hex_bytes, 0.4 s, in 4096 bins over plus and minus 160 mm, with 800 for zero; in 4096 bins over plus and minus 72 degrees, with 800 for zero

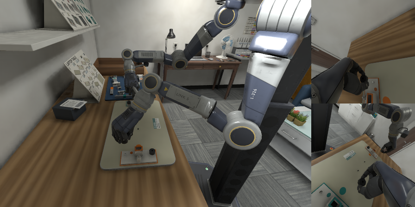R -100 393 727, -1 100 0, 31 0 -95, 9, tips 15 30 124, 15 64 125, 7 45 63, -10 43 56, -22 42 51. L -98 396 397, 0 100 0, 82 0 58, 9, tips 15 -31 124, 15 -64 125, 7 -45 63, -10 -42 56, -22 -42 51. Base. Camera 1298, 3 51 86, 100 -5 0

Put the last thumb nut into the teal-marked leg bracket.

A8B64D8C47FB80B54AFFF8008008008008008008008008008008008008008008007CD7DBA627FC7FE74AFFF800800800800800800800800800800800800800800800800800800
